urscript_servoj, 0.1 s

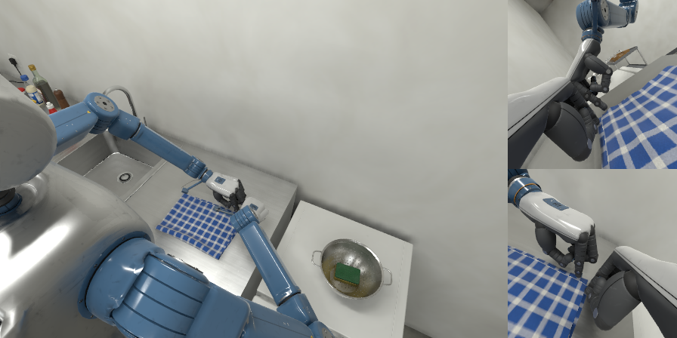R joints 18 39 -51 114 10 -62 64, 616 -113 89, 4 22 -98, 100 0 4, 0, tips 30 62 114, 24 68 177, 9 62 106, -14 57 94, -31 55 85. L joints 75 23 -128 76 27 33 40, 652 -61 87, -1 -50 -87, 0 87 -50, 0, tips 30 -62 114, 24 -68 177, 9 -62 105, -15 -58 94, -31 -55 85. Torso joints 636. Camera -10 -437 1149, 63 29 -72, 45 -89 3
servoj([0.3069, 0.6749, -0.8911, 1.9913, 0.1700, -1.0829, 1.1246]) # right
rq_move(255) # right
set_thumb([0.030, 0.062, 0.114]) # right
set_index([0.024, 0.068, 0.177]) # right
set_middle([0.009, 0.062, 0.106]) # right
set_ring([-0.014, 0.057, 0.094]) # right
set_little([-0.031, 0.055, 0.085]) # right
servoj([1.3126, 0.4063, -2.2349, 1.3342, 0.4686, 0.5769, 0.7058]) # left
rq_move(255) # left
set_thumb([0.030, -0.062, 0.114]) # left
set_index([0.024, -0.068, 0.177]) # left
set_middle([0.009, -0.062, 0.105]) # left
set_ring([-0.015, -0.058, 0.094]) # left
set_little([-0.031, -0.055, 0.085]) # left
set_torso([0.636])

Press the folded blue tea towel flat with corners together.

servoj([0.3013, 0.6697, -0.8929, 1.9768, 0.1619, -1.0696, 1.1243]) # right
set_thumb([0.030, 0.063, 0.114]) # right
set_index([0.024, 0.069, 0.177]) # right
set_middle([0.009, 0.061, 0.106]) # right
servoj([1.2998, 0.4009, -2.2332, 1.3177, 0.4663, 0.5834, 0.7022]) # left
rq_move(254) # left
set_thumb([0.031, -0.063, 0.114]) # left
set_little([-0.031, -0.055, 0.084]) # left
